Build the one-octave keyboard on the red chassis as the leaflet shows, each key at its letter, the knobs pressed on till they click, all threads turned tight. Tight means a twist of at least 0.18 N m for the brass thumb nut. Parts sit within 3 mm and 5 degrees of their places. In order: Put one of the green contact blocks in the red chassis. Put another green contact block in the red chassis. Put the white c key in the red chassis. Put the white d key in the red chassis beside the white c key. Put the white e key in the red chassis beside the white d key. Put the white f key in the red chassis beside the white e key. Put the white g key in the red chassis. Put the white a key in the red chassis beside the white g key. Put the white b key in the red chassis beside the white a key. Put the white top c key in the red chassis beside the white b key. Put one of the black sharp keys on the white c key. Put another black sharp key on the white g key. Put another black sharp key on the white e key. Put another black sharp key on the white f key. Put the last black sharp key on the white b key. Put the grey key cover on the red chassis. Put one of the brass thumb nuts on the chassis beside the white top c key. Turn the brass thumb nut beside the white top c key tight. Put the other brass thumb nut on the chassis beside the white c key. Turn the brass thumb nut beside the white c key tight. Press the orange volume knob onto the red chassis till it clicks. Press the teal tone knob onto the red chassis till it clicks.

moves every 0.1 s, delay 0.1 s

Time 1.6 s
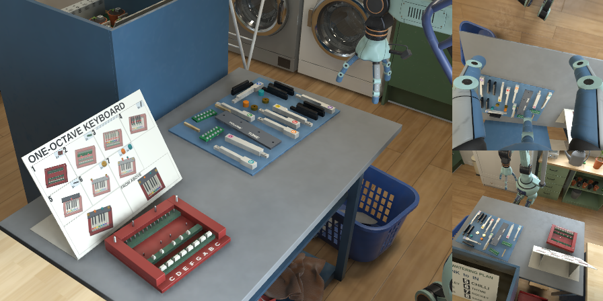C536 R601714620500600500418500442142t500418647i571541647m429541647e668657564

hold
R500498500
R500493500e500494500
R500487500e500487499
R500482500e500481499
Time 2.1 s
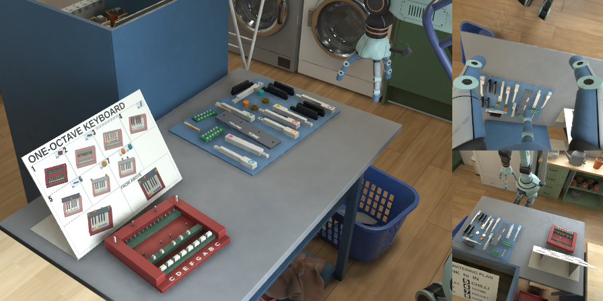C536 R601711620500600500418500443142t500418647i571541647m429541647e668655564

R500477500e500480499
R500474500e499480500
R500476501e499480500
R500477501e500479500
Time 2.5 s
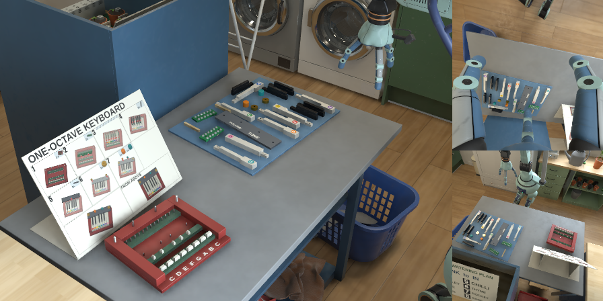C536 R601700620500600500418500443142t500418647i571541647m429541647e668646564

R500478500e500479500
R500478500e500479500
R499478500e500478500
R499478501e500477499
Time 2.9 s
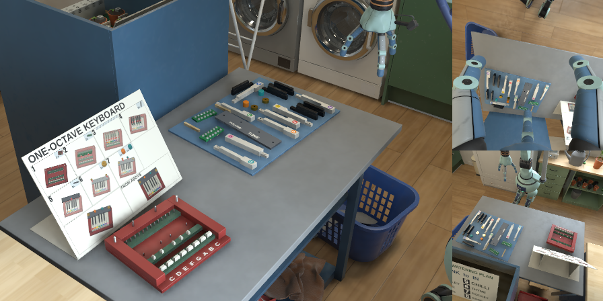C536 R601690620500600500418500443142t500418647i571541647m429541647e668636564

R500480501e501476499
R500479500e501476499
R500478500501500500500e501475499
R499478500e501475499
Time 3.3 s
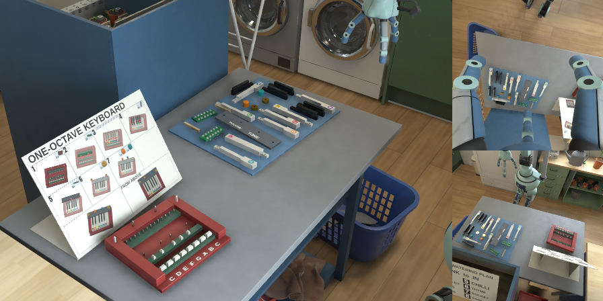C536 R601681621500600500418500443142t500418647i571541647m429541647e668626564

R500479500e500475499
R500482500e500475499
R500488501499500500500e500476499
R500493500e500482500
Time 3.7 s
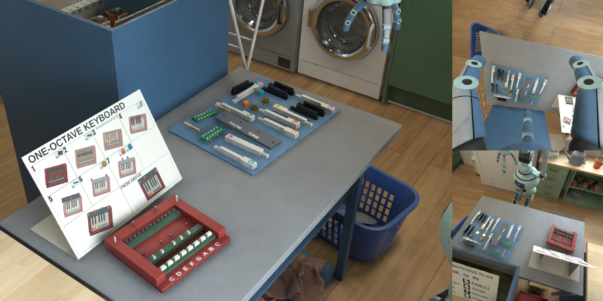C536 R601673620500600500418500443142t500418647i571541647m429541647e668615564

R500499500
hold
R502499497
hold
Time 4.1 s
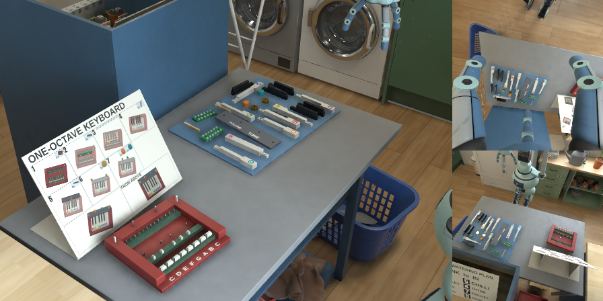C536 R601673620500600500418500443142t500418647i571541647m429541647e668613564

hold
B502501500
B511506500
B525513501
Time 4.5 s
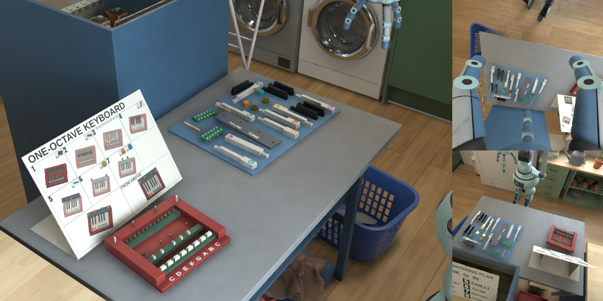C536 R600673621500600500418500443142t500418647i571541647m429541647e666613564

B536518501
B540520501
B535518501
B521511500
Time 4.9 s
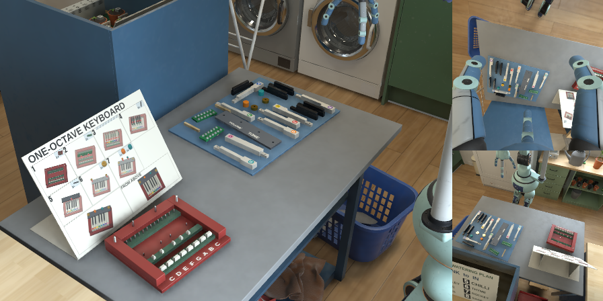C536 R583673630500600500418500442142t500418647i571541647m429541647e651613573

hold
B500500500
hold
B502501500
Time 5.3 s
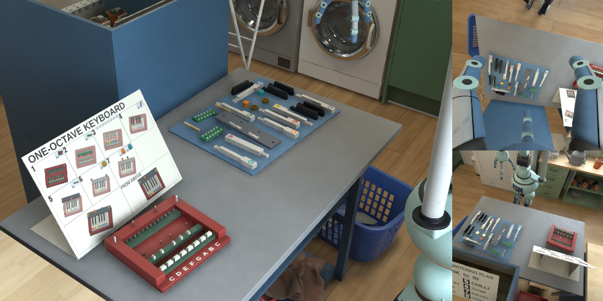C536 R583673630500600500418500442142t500418647i571541647m429541647e649614574

B504502500
B505503500
B505503500
B506503500
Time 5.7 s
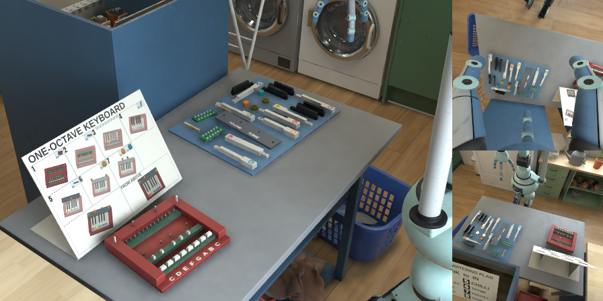C536 R580673631500600500418500442142t500418647i571541647m429541647e647613575

B507503500
B508504500
B508504501
B508505501
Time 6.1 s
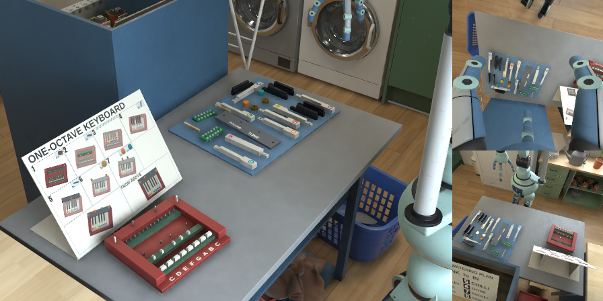C536 R577673633500600500418500442142t500418647i571541647m429541647e644613576

B509505500
B509505500
B510505500
B510505500
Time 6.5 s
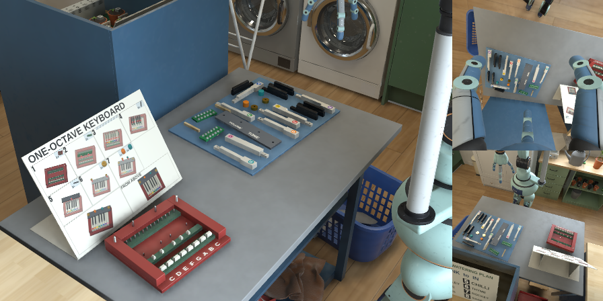C536 R573673635500600500418500442142t500418647i571541647m429541647e640613578

B510505500
B509504500
B509504500
B509505501
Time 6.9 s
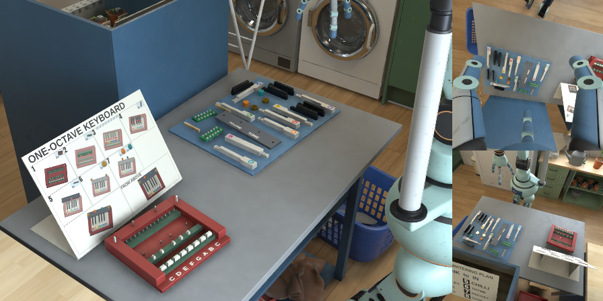C536 R569673637500600500418500442142t500418647i571541647m429541647e636613581

B509505501
B508504500
B508504500
B508504500
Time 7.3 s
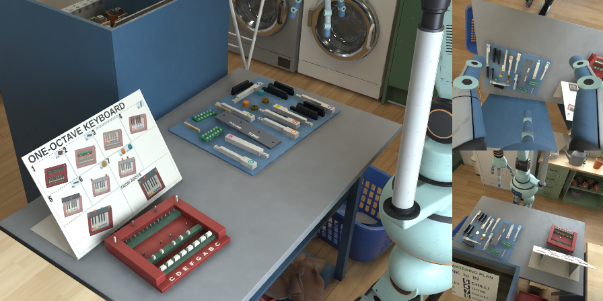C536 R565673639500600500419500442142t500418647i571541647m429541647e632613582

B507504500
B506503500
B505503500
B505502500
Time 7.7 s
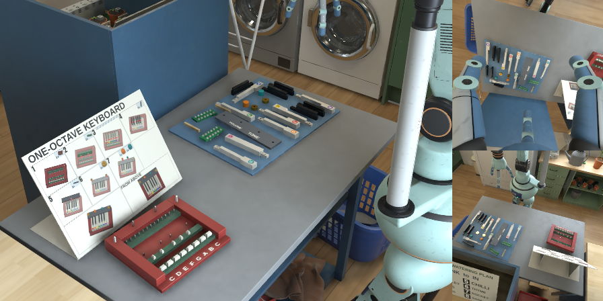C536 R562673640500600500419500442142t500418647i571541647m429541647e629613584

B504502500
B503501500
hold
hold
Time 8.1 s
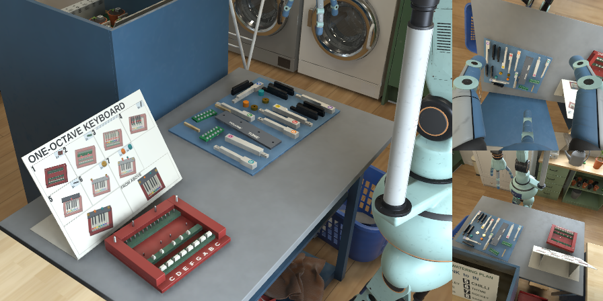C536 R561673641500600500419500442142t500418647i571541647m429541647e628613585

hold
B501501500
hold
hold
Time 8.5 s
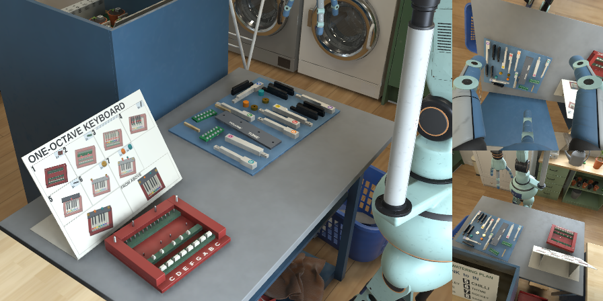C536 R561673641500600500419500442142t500418647i571541647m429541647e628613585

B501501500
B502501500
B502501500
B502501500
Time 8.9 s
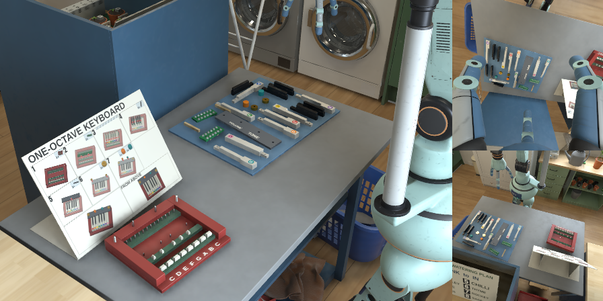C536 R560673641500600500419500442142t500418647i571541647m429541647e627613585

B503501500
B503502501
B503502501
B503502500
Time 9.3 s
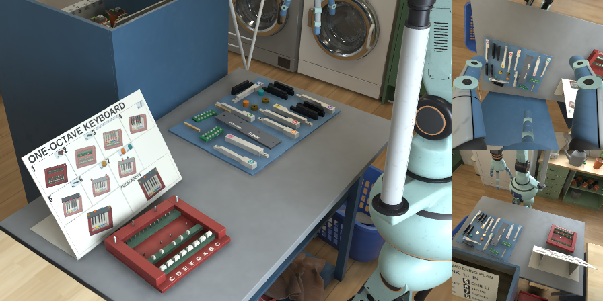C536 R559673642500600500419500442142t500418647i571541647m429541647e626613585

B504502500
B504502500
B504502500
B504502500
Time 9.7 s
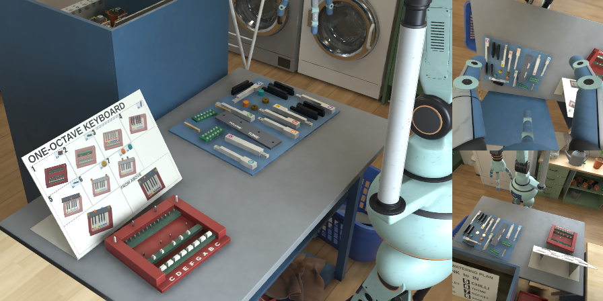C536 R557673643500600500419500442142t500418647i571541647m429541647e624613586

B504502500
B504502500
B505502500
B505502500
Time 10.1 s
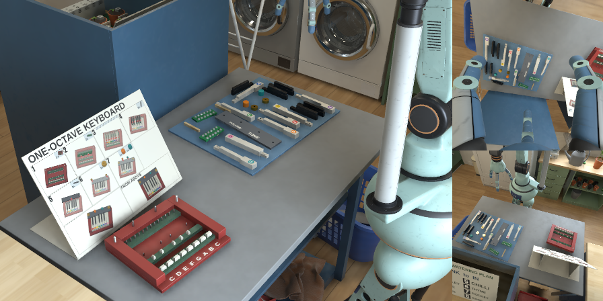C536 R555673644500600500419500442142t500418647i571541647m429541647e622613587

B505503500
B505503500
B505503500
B505502500
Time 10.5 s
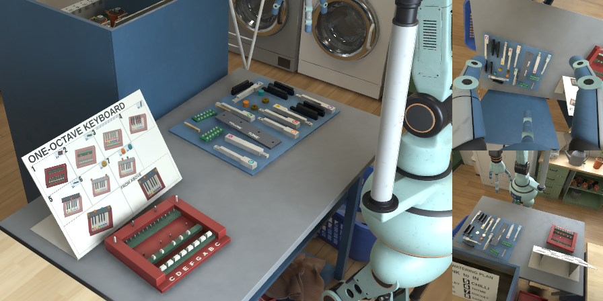C536 R553673645500600500419500442142t500418647i571541647m429541647e620613588

B505502500
B504502500
B504503500
B505503500
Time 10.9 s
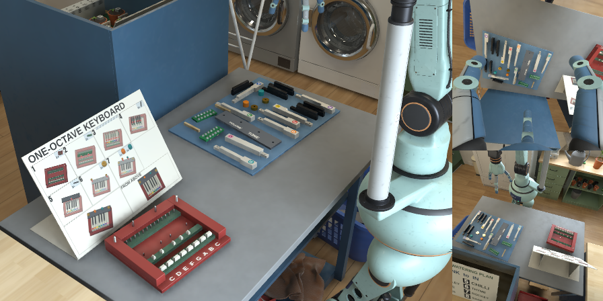C536 R551673646500600500419500442142t500418647i571541647m429541647e618613589

B505502501
B504502501
B504502500
B504502500
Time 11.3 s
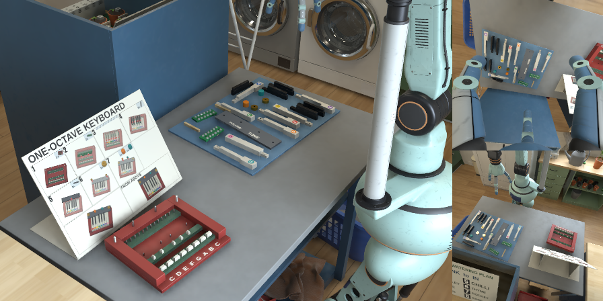C536 R549673647500600500419500442142t500418647i571541647m429541647e616613590

B504502500
B504502500
B504502500
B504502500
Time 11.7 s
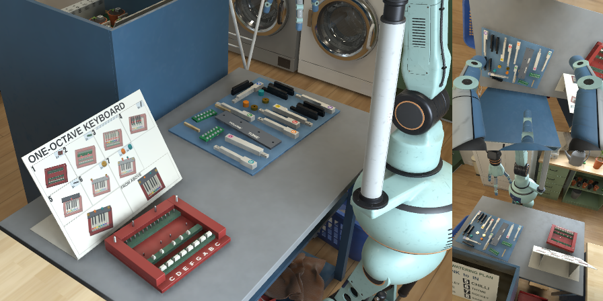C536 R547673648500600500419500442142t500418647i571541647m429541647e615613591

B503502500
B502501500
B502501500
B502501500
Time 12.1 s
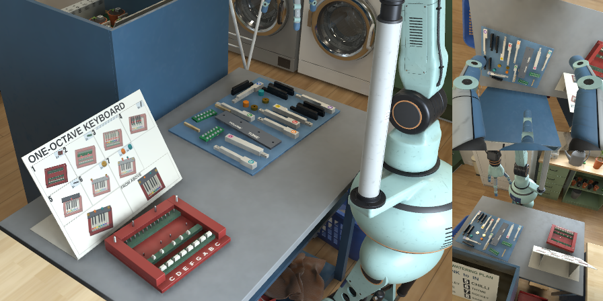C536 R546673648500600500419500442142t500418647i571541647m429541647e613613592

B502501500
B502501500
hold
B501501500
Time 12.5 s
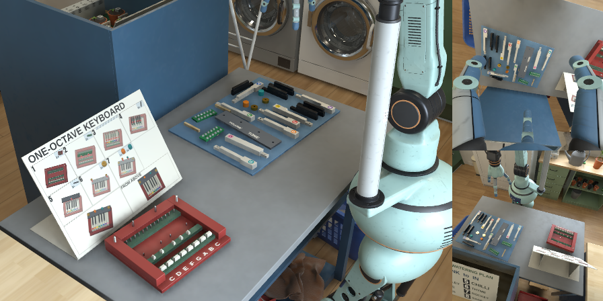C536 R545673649500600500419500442142t500418647i571541647m429541647e613613592

hold
hold
B502500500
B504502500
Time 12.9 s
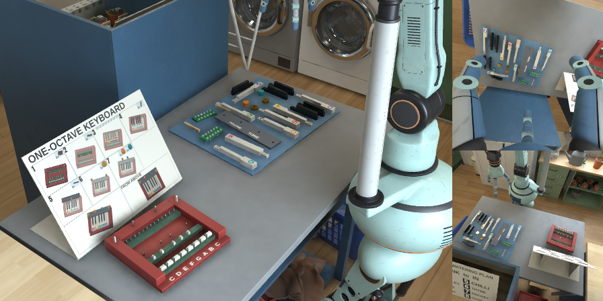C536 R545673649500600500419500442142t500418647i571541647m429541647e612613593

B505503500
hold
hold
hold
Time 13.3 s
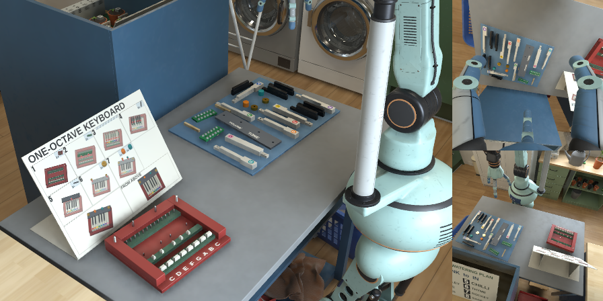C536 R543673650500600500419500442142t500418647i571541647m429541647e611613593

hold
hold
hold
hold
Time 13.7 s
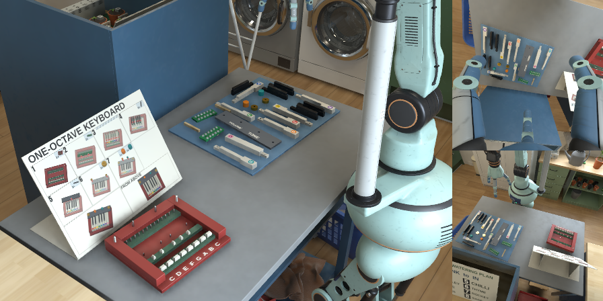C536 R544673649500600500419500442142t500418647i571541647m429541647e611613593

hold
hold
hold
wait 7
R499503501500501500500t500503500i497498500m503498500
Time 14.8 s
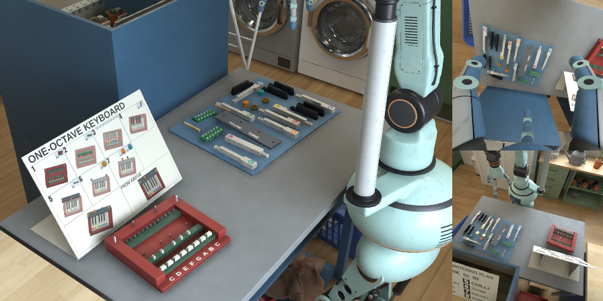C536 R544673649500600500419500442142t500418647i571541647m429541647e611613593

R496507503500503500500t500512500i490494500m510494500
R490517506500506500500i490494500m510494500
R485527510500510500500t500510499i491495499m509495499
R480534513500514500500t500507500i491495500m509495500
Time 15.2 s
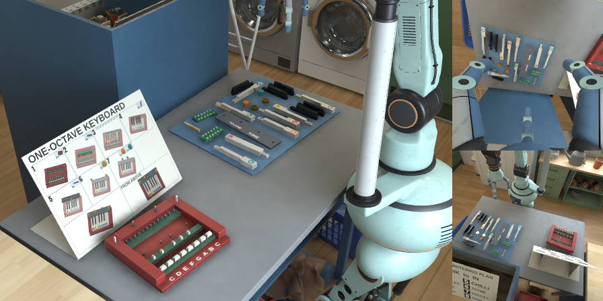C536 R540680652500600500414500449122t500431647i560534647m440534647e607614596

R477538515500516500500t500505500i490495500m510495500
R477539515500516500500t500505500i490494500m510494500
R477539515501517501500t500506500i490494500m510494500
R476538515501517501500t500508500i490494500m510494500
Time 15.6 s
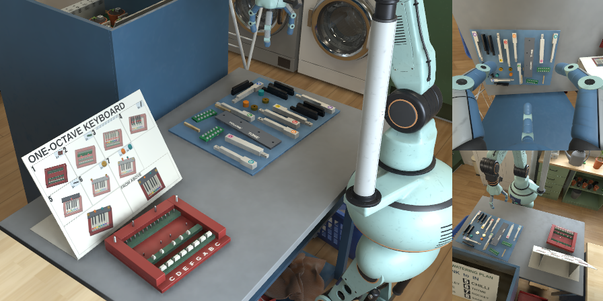C536 R530697658501600500404500472100t500438647i548528647m452528647e597619604

R476538515500516500500t500508500i490494500m510494500
R476538515500516500500t500509500i490494496m510494496
R477539515501516501500t500509500i490494491m510494491
R477539515501516501500t500509500i488493487m512493487
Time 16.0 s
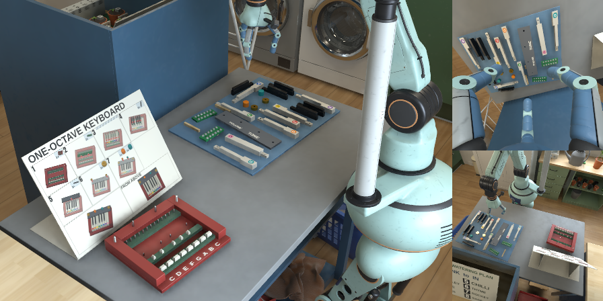C536 R520714665501600500400501496072t500449647i535520643m465520643e585626613

R476538515500516501500t500511496i490494490m510494490
R475539515500517501500t500512491i490495494m510495494
R476538515501517500500t500511489i491495498m509495498
R477538515501516500500t500512490i489494499m511494499
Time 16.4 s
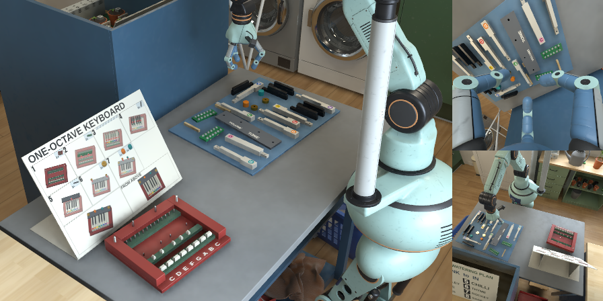C536 R510731671501600499402501522043t500463639i523513633m477513633e574637622

R477538515501516501500t500510494i490494500m510494500
R476539515501516501500t500508497i495497500m505497500
R476539515501516501500t500505499i496498500m504498500
R476539516500517501500t500504500
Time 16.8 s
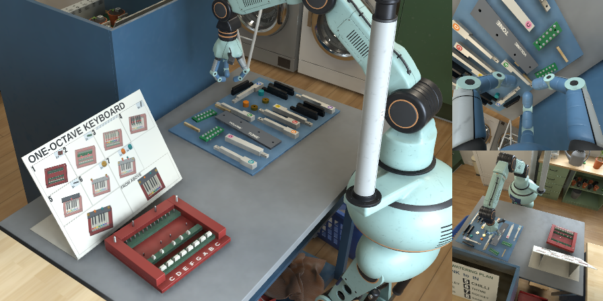C536 R499748678501600500410501544023t500474633i514508633m486508633e563652629

R477538516500517501500t500504500
R477538515501516500500t500507500
R476538515501516500500t500506500
R478538514501515501500t500506500
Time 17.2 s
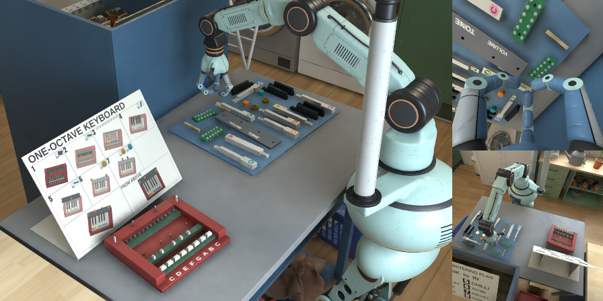C536 R489764684502600499424502565016t500481633i513508633m487508633e554672635

R480539514501514501500t500501499i499499499m501499499
R485536510501510501500t500503498i495497497m505497497
R491532506500506501500t500501500i498499499m502499499
R496520503t500504499i496498498m504498498
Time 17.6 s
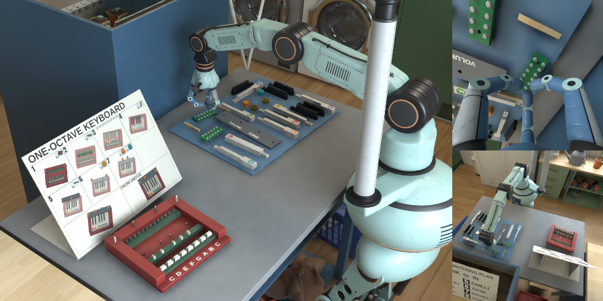C536 R483780688501600499435501576010t500485631i510506631m490506631e549694638

R499511501t500501501i503501501m497501501
R499504501501500500500
Ri503502502m497502502
R500500500
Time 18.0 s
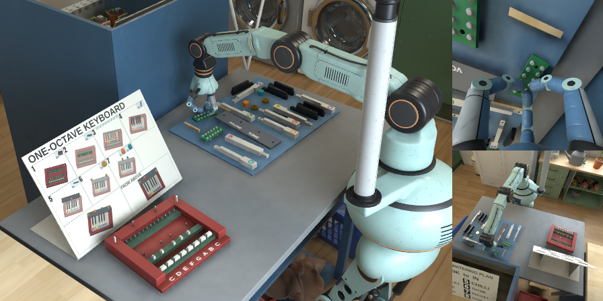C536 R483783689501600500436501577012t500486632i512507632m488507632e549697638

hold
hold
R500503499500500501500t500505500i496497500m504497500
R500505498
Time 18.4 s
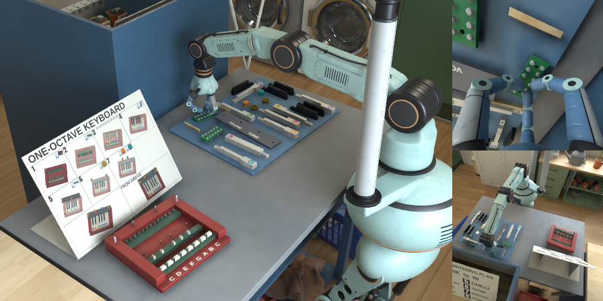C536 R483783689501600500436500577011t500487632i512507633m488507633e549696638

R500505498499500501500t500505500i495497500m505497500
R500505498t500505500i495497499m505497499
R501504497i495497500m505497500
R503501495i498499500m502499500
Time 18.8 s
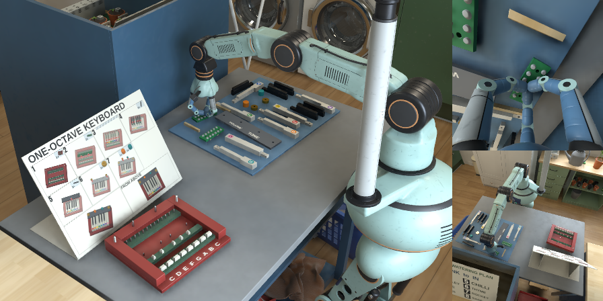C536 R483785688500600499436500577000t500492633i507504633m493504633e549695638

R506502491t500505496i493495494m508496494
R508502489t500510492i486492487m514492487
R507502490t500513490i481489483m519489483
R505500493i482490484m518490484
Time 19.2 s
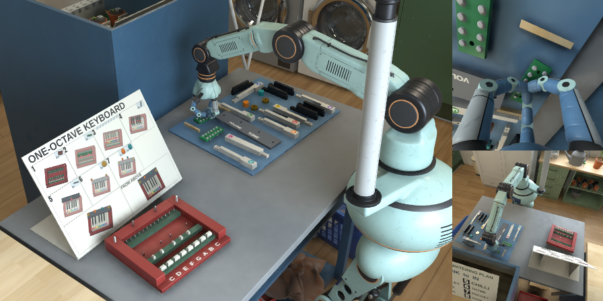C536 R485785684500600499436500577000t500494632i505503632m494503632e550687637

R502496497
R500492500
R499493500t500503496i492495491m508495491
R498497500t500487500i509505499m491505499
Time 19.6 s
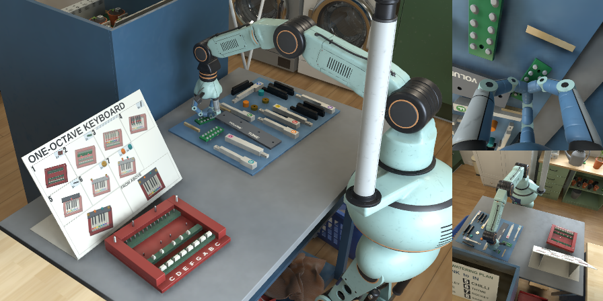C536 R486783683500600499436500577000t500494631i505503632m494503632e550684637

R496500501t500478502i518510500m483510500
R494500501t500478504i519511502m482511502
R493500501t500485503i516509502m484510502
R493500502
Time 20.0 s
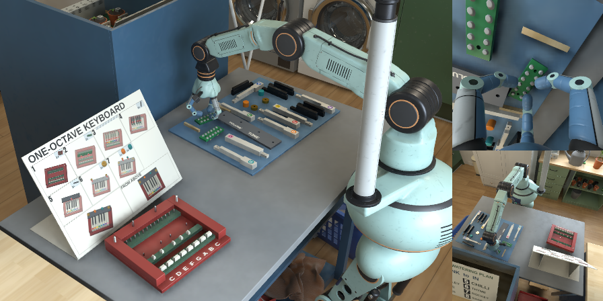C536 R484783683500600499436501577039t500471634i523513632m477513633e550688636

R495501501t500497500
R497500501
Rt500500498i501501500
R500500500
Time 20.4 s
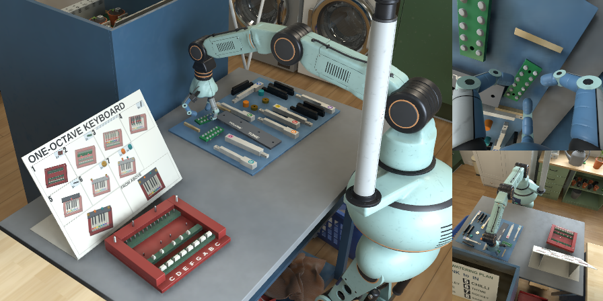C536 R482783684500600499436501577048t500468633i528516633m472516633e549690637

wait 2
R500502500500501500500
R500504500
R500507500500502500500
R500509501500502500500
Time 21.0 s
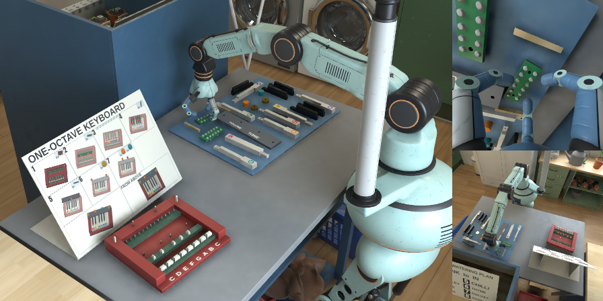C536 R482784684500600499437501578048t500468633i528516633m472516633e549691637

R500508501500502500500
R499505500
R499502500500501500500
hold
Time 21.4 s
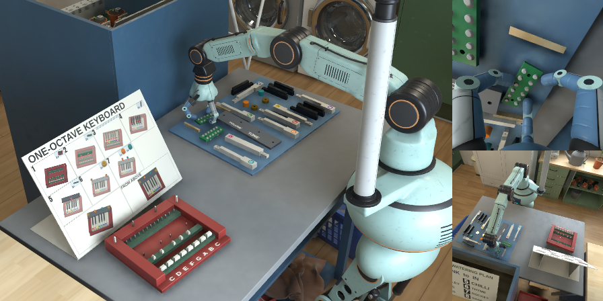C536 R482787684500600499439501579048t500468632i528516633m472516633e548694637

hold
Rt500504500i496497500m504497500
hold
Ri496498500m504497500
